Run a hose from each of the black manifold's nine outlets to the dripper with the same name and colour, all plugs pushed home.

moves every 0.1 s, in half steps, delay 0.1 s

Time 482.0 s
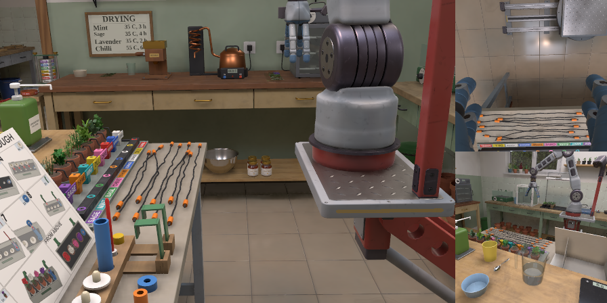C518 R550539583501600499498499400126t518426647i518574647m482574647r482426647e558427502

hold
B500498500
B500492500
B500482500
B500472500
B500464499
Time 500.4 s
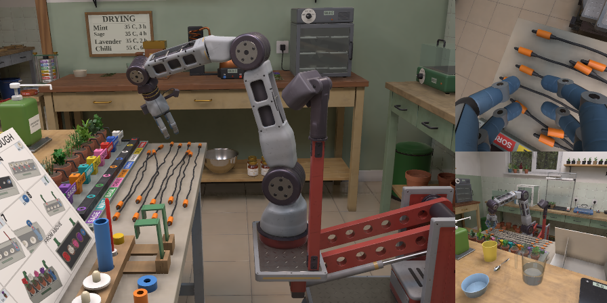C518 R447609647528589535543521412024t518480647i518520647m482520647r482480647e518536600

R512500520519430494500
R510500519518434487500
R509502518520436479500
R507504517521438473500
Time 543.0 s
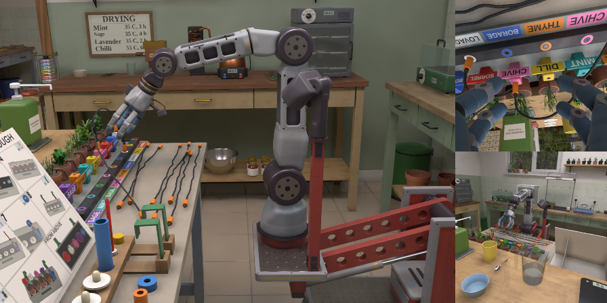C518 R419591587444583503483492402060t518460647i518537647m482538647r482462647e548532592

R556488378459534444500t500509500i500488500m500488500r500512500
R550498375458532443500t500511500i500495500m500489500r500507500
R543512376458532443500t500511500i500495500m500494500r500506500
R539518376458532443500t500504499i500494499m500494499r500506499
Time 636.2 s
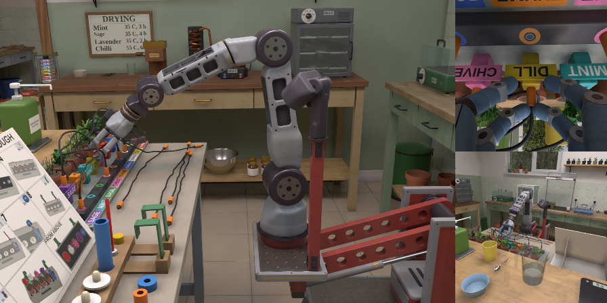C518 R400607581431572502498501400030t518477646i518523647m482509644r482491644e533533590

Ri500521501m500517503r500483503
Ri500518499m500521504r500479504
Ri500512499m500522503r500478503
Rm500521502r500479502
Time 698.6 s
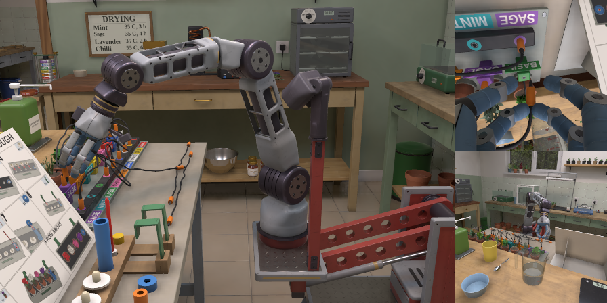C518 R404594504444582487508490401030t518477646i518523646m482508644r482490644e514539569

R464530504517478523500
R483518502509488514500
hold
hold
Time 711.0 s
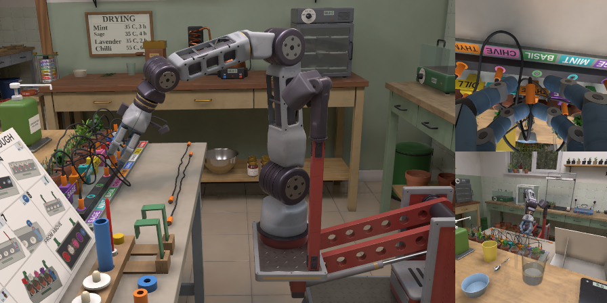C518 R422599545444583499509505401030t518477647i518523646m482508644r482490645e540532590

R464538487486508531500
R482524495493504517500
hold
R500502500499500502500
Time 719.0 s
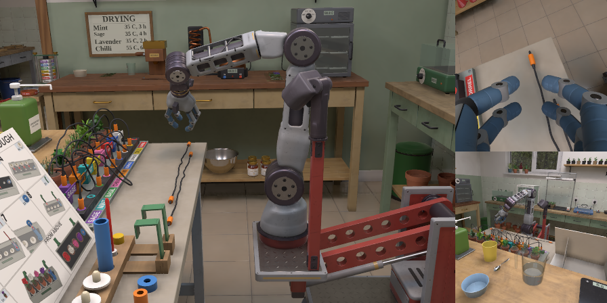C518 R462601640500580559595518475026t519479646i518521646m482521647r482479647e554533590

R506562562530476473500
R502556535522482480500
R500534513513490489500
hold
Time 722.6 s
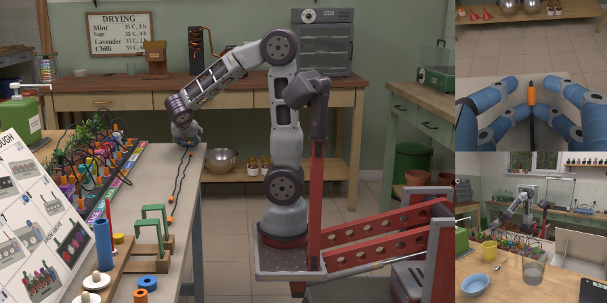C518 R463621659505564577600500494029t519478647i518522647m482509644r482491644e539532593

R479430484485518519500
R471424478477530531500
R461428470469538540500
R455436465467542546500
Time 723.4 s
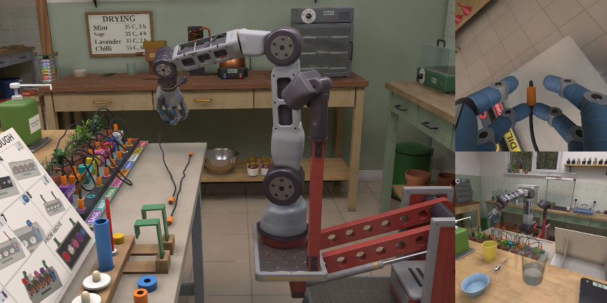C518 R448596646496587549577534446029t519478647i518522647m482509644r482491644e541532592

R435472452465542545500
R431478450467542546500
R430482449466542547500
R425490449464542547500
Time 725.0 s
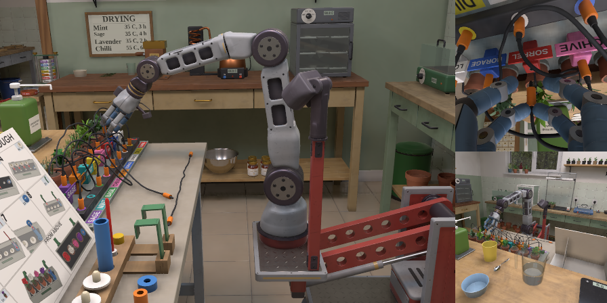C518 R401598619437577514477500403028t519478647i518522647m482509644r482491644e532533594

hold
R498518499501500503500
R496534498500500504500
R496534498500500504500
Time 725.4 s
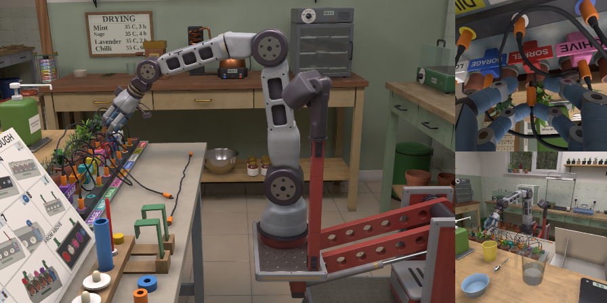C518 R401599619437576515477500403029t519478647i518522647m482509644r482491644e532533594

R498522499
R500516500
R500516500
hold
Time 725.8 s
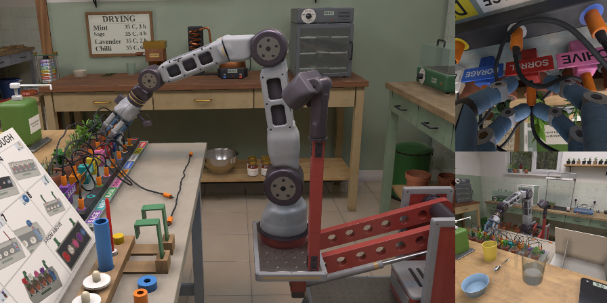C518 R401604618435575514477499403029t519478647i518522647m482509644r482491644e531533594

hold
hold
R497512501
R497518501
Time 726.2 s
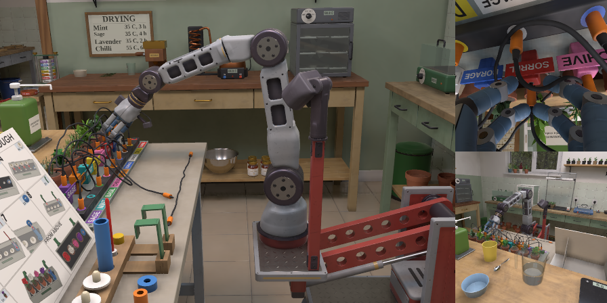C518 R401605618435574515477499403029t519478647i518522647m482509644r482491644e531533594

R497524501
R499526502
R499534502
R500538500
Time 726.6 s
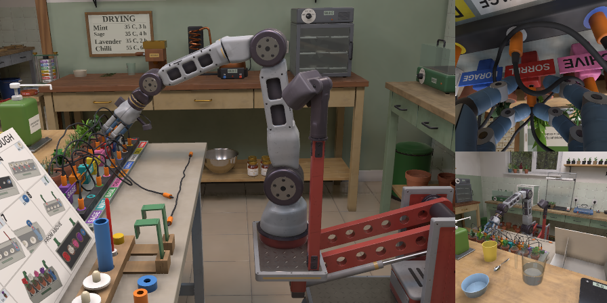C518 R400606619434574515477499403029t519478647i518522647m482509644r482491643e531533594

hold
hold
R497510501
R497496501
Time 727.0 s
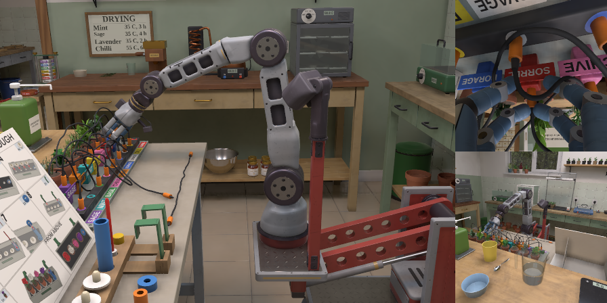C518 R400607618433573515477499403029t519478647i518522647m482510643r482491643e531533594

R497494501
hold
hold
Rt500490499i500511500m500506499r500494499
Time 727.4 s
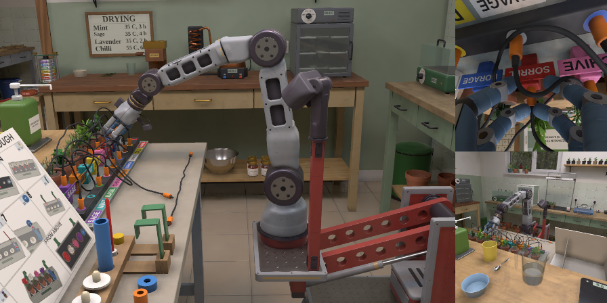C518 R400607618435575514477499403029t519478647i518522647m482509644r482492644e530533594

Rt500471500i500521502m500511500r500489500
R500498500t500471500i500521502m500516503r500484503
Rt500480500i500520500m500520504r500480505
Ri500515498m500522504r500478504
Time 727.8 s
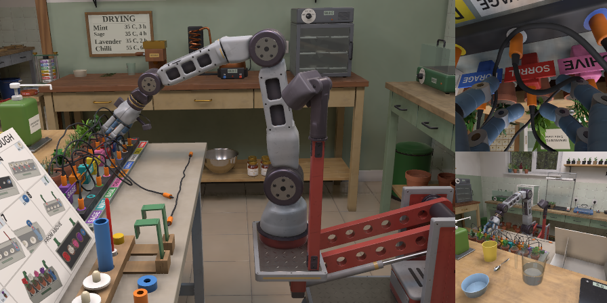C518 R400606618435575514477499403077t519449647i518542648m482523646r482477646e530533594

Rm500521502r500479502
Rm500520500r500481500
Rm500516499r500483499
hold
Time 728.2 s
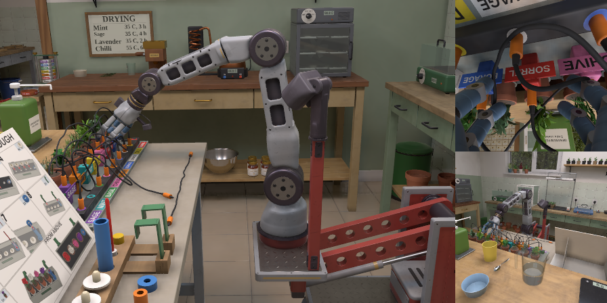C518 R400606619435575514477499403086t519448647i518550647m482545648r482457648e530533594

Rr500493499
hold
Ri500502500
hold
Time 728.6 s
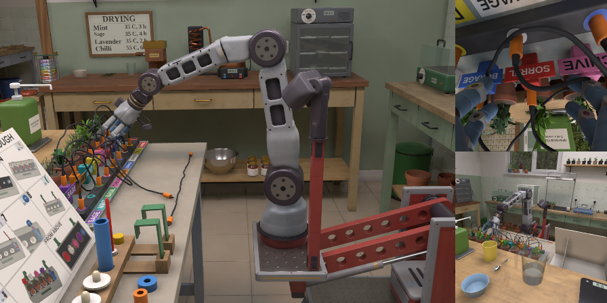C518 R400606618435575514477499403087t519448647i518551647m482552647r482448647e530533594

hold
hold
R514484494t500503500i500499500m500499500r500501500
R533466488t500506500i500495500m500496500r500505500
R557444474498500495500t500509500i500492500m500492500r500508500
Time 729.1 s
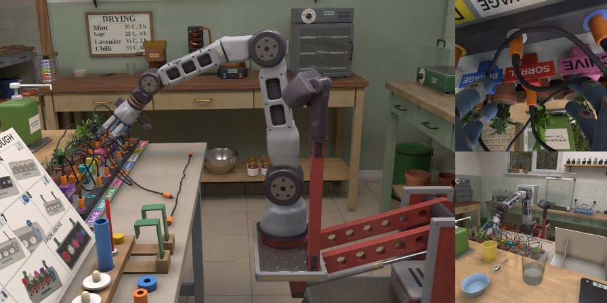C518 R401606618436575514477499403086t519448647i518551647m482552647r482448647e531533594

R571438456493502487500t500510500i500489500m500490500r500511500
R581436437486506475500t500508500i500488500m500489500r500512500
R584446422481510463500t500505500i500488500m500489500r500512500
R580458409476512451500t500504500i500488500m500488500r500512500
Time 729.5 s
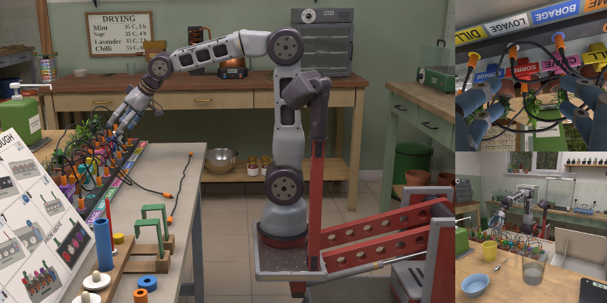C518 R417593608445583511474496403063t519460647i518538647m482541647r482460647e546532591

R576470400473512445500t500506500i500488500m500488500r500512500
R569486396470514441500t500509500i500488500m500488500r500512500
R564498392470514441500t500511500i500494500m500488500r500511500
R558510390470514441500t500511500i500495500m500494500r500505500
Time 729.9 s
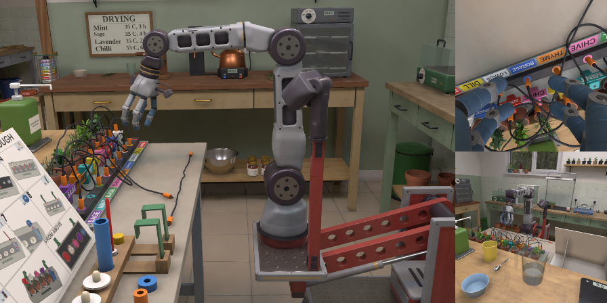C518 R431588591474596501464491407045t519466647i518527647m482529647r482472647e542532592

R554520390470512441500t500505500i500499500
R548530392469512438500t500515495i500476491m500478491r500523491
R543540394469514438500t500502500i500498500m500498500r500502500
R538552398470514441500t500503499i500497499m500497499r500503499
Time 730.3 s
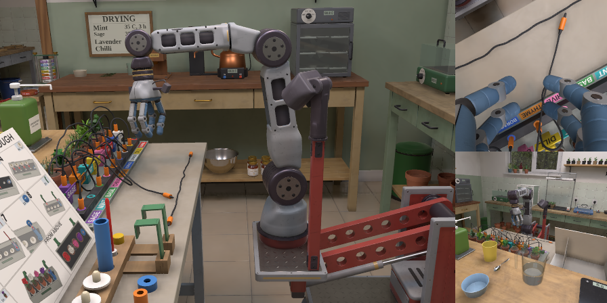C518 R443591569512598483452490413027t519477646i518519646m482520646r482480646e530533590

R534562402469514443500t500497502i500510503m500509503r500490503
R527574415471514444500i500506502
R520582429474512447500r500496501
R512578452479510459500m500502501
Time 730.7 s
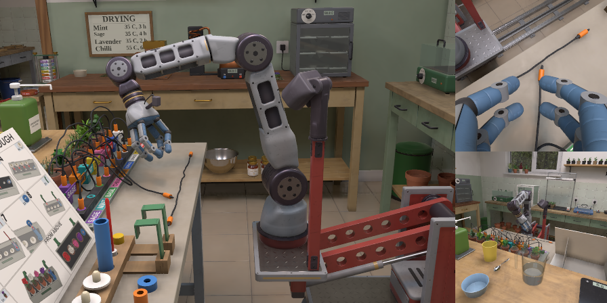C518 R452602549545581462441495419024t519479646i518519646m482519646r482481646e516536587

R504564475484508471500
R500536491
R499514497497502494500
hold
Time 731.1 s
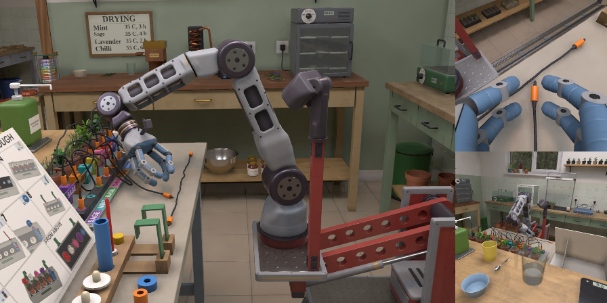C518 R454614542559565451436500423025t519479646i518521647m482521647r482480646e504540586

hold
hold
R502504496500502500500t500503500i500496500m500496500r500502500
R504510493500506500500t500505500i500494500m500495500r500504500
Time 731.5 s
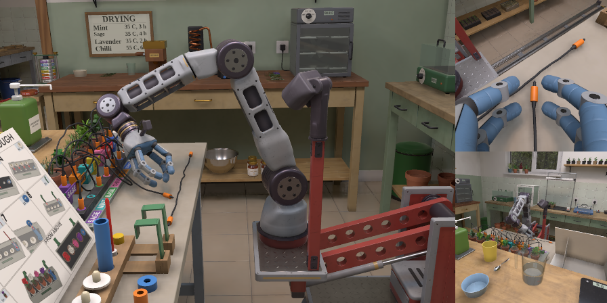C518 R454614542559564451436500423025t519479646i518521647m482521647r482480646e504540586

R506512492500506500500m500495500
R506510494500506500500t500504500m500496500r500504500
R504510493500506500500t500503499i500495498m500495498r500504499
R504510493t500510496i500484494m500484494r500514495
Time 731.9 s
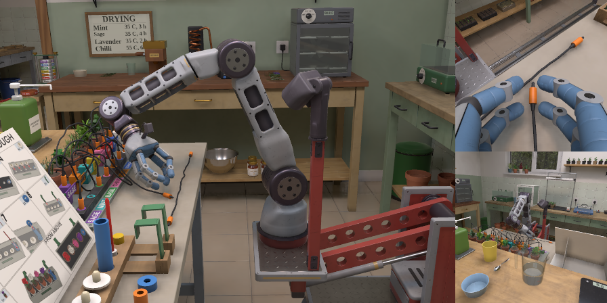C518 R455616541557564449433500426015t519484646i518515647m482516647r482483646e505539586

R505510496500504500500t500500501i500501500m500499500r500501500
R504512497t500503499i500495498m500495498r500505498
R502516496t500495502i500508503m500508503r500494503
R502522496
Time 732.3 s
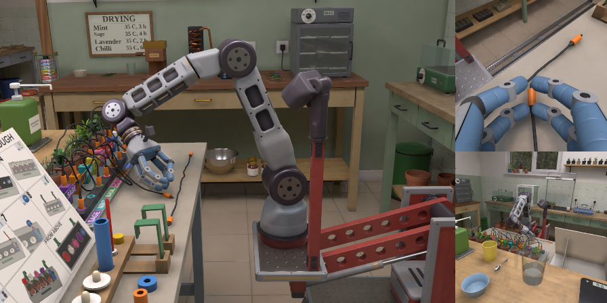C518 R455618540556564447431500428005t519489645i518509645m482509644r482490644e506539586

R502522496
R503516499i500503501
R501508498
hold
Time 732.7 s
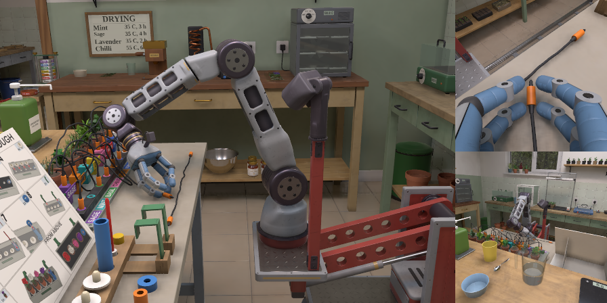C518 R456621539556564447431500428012t519486646i518514647m482514646r482486646e505539586

hold
Rt500492500i500509500m500481491r500519491
hold
hold
Ri500503500
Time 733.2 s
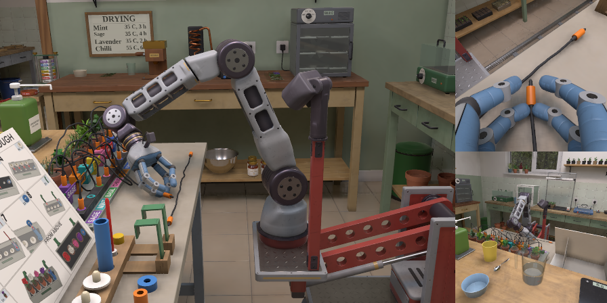C518 R456622539556564447431500428024t519480646i518520647m482508644r482491644e505540586

hold
Rr500513494
hold
Rr499513494
Rr499513494
Rr499513494
Rr499513494
Rr499512494
Rr499512494
R501492503r499512495
R500472509r499512495
R496446529502498505500r499513494
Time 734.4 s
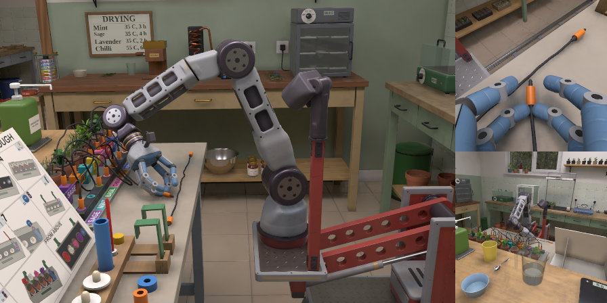C518 R456620540556564447431500428029t519478646i518523647m482508644r482491644e506539586

R492430554507496513500r499513493
R487428579513494523500r499514493
R485436596517490532500r499514493
R484446607520488540500r498514493
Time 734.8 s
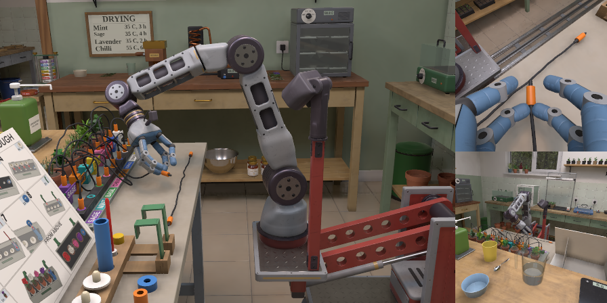C518 R453607554547575454434496425029t519478646i518523647m482508644r482491644e515536590

R483456613521486541500r498514493
R482464615523486542500
R478470618523486542500
R480474619522486543500
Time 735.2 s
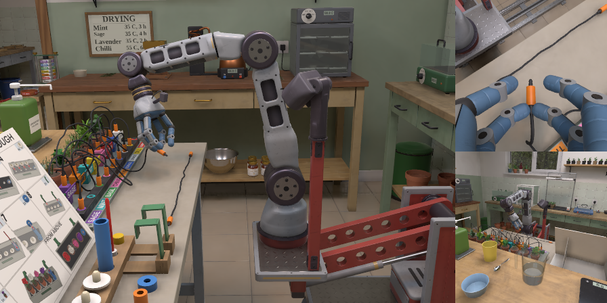C518 R449599578527592470444489418029t519477646i518523647m482508644r482491644e526533592

R477480619522486543500
R476486621525486543500
R474490622525486543500
R471494623525486543500
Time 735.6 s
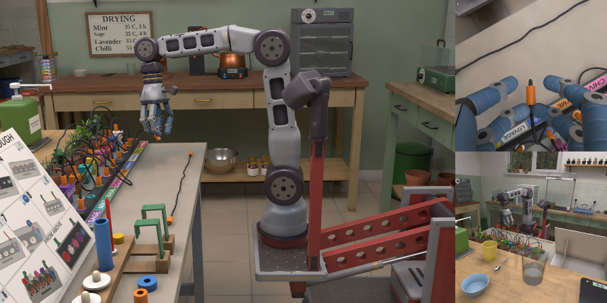C518 R444596599504599484454487412029t519477646i518523647m482508644r482491644e534532593

R469496622523486542500
R465500622522486543500
R464506623524486544500
R460510622524486544500
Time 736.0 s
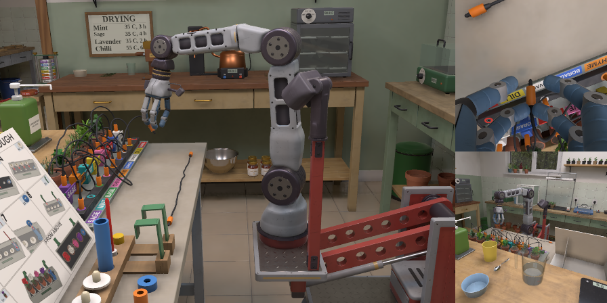C518 R437596624476597497466488407029t519477646i518523647m482508644r482491644e540532593

R457516620525488543500
R449526613523488542500
R443534603521488538500
R444540584518490534500
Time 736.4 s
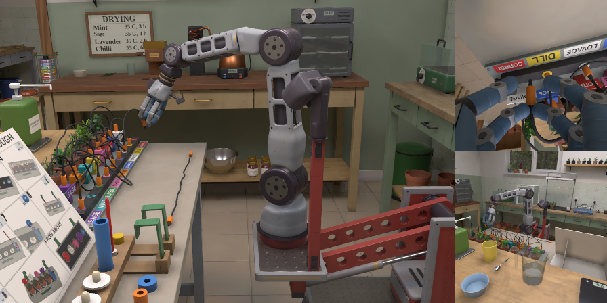C518 R427599647449586507477495403029t519477646i518523647m482508644r482491644e540532594

R450544555514494525500
R465534527509496518500
R482520509504498509500
R496504503503500504500
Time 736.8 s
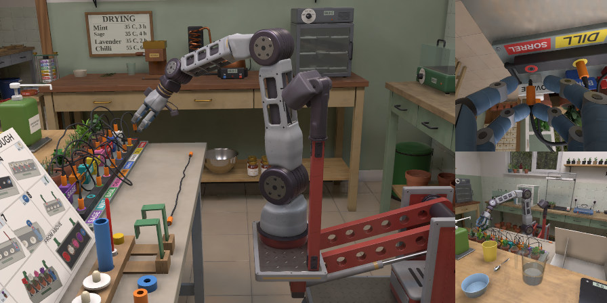C518 R418606657436576510483499402029t519477646i518523647m482508644r482491644e534533598

hold
hold
R497518496501500503500
R497532494501500507500
